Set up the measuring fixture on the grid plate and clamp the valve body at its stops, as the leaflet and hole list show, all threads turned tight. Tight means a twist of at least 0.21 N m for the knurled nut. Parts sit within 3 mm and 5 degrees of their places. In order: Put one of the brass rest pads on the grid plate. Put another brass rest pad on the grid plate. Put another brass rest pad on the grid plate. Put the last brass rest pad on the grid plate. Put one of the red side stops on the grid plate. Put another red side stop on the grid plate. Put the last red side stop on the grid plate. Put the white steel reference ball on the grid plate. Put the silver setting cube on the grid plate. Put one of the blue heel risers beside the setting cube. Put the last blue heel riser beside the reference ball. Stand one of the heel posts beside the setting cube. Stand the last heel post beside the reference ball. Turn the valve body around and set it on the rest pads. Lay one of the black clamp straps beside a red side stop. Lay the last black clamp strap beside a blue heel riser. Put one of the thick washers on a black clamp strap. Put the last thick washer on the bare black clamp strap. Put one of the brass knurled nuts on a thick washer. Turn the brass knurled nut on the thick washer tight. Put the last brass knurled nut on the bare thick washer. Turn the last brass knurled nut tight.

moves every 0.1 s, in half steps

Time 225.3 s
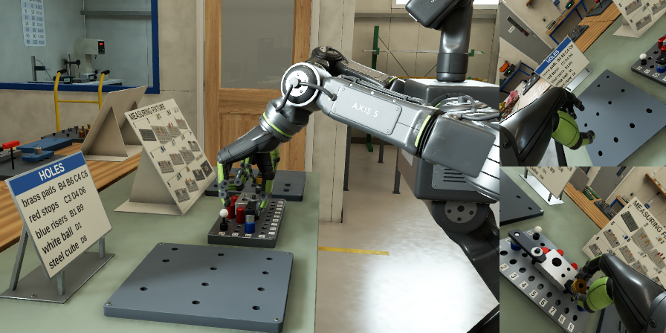C512 R508574562500600499400500505024t516527624i524565626m507566625r490542556l478542551e557503634 L498557451500600500595500469028t515483624i515423625m506457575r490460566l478461560e582528401

R501500503500608500500e445484409
R501500503500610500500
R501500503502608501500
R501500503501608498500e461508412
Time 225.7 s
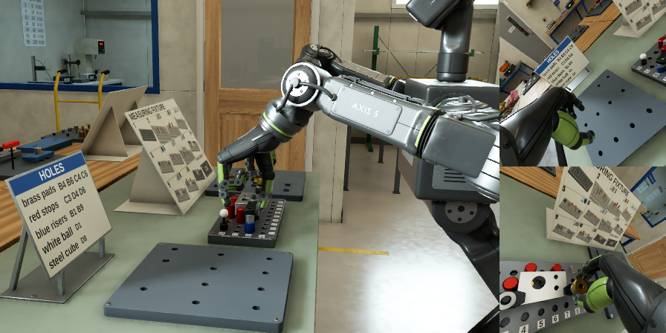C512 R508574562499600499434500575024t516526624i524565625m507565625r490542556l478542551e546502615 L498557451500600500595500469028t515483624i515423625m506457575r490460566l478461560e581527401

R503500503501606498500
R503500503500608500500e476508427
R503500503500608500500e486494430
R503500503500606500500e493484433
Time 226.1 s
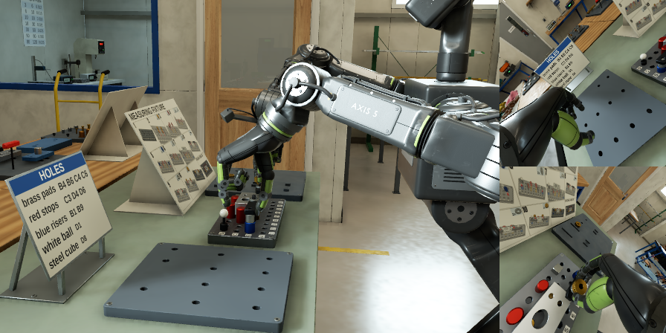C512 R508575562500600500509500600024t516526624i524564625m507565625r490542556l478542551e542502600 L498557451500600500595500469028t515483624i515423625m506457575r490460566l478461560e581527401

R503500503498588499500e497488450
R503500503498566499500e506470448
R503500503500542500500e513462449
R501498503499524502500t503516496m499494498r500501499e511472461
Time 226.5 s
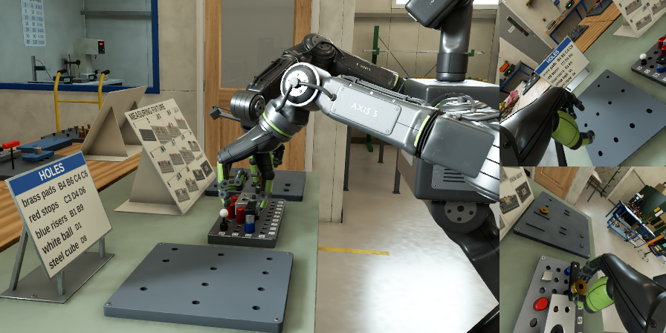C512 R508574562500600501551499586024t515525624i524564625m507565625r490542556l478542551e543496589 L498557451500600500595500469028t515483624i515423625m506457575r490460566l478461560e581527401

R501498503497510501500
hold
hold
hold
